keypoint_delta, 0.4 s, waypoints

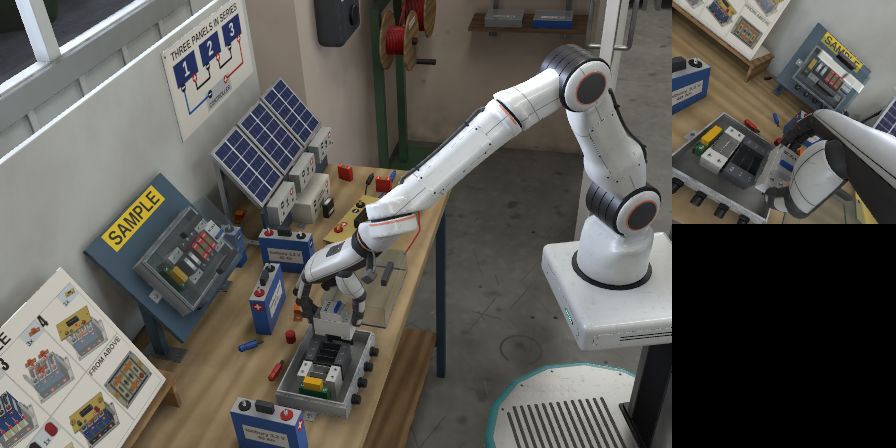R -93 997 1065, 1 100 0, -95 1 32, 73, tips 22 20 177, 33 114 178, 9 114 178, -14 61 79, -31 60 72. Base. Camera 1102, -5 58 81, 100 9 0

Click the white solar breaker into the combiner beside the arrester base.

R499502502488500505513500496t504559481i497468494m499469491r500500500l501500500 B500500500
